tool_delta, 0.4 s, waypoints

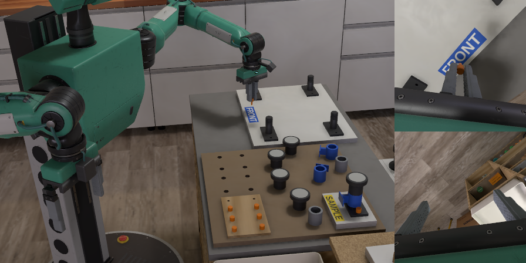R -261 611 830, 0 100 0, 46 0 89, 110. L 160 851 1795, 0 100 -1, -83 -1 -55, 13. Base. Camera 942, -3 48 88, 100 5 0

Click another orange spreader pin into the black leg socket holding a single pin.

R500500500 L433431503500500499487 B500500500
